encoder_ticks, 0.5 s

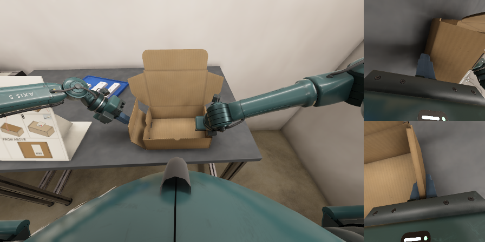R joints 93 33 -118 118 -132 67 -81, 454 -118 25, 47 -1 -88, 0 -100 1, 9. L joints 92 59 -110 100 -57 51 -157, 453 187 68, 0 -60 -80, -1 -80 60, 0. Torso joints 408. Base. Head -2 50. Camera 106 -3 482, 65 -2 -76, -3 -100 0
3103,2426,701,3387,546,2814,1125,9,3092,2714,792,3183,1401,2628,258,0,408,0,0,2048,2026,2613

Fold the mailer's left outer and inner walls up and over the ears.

3093,2408,691,3382,519,2836,1144,0,3043,2712,839,3173,1481,2607,198,0,407,0,0,2048,2026,2612
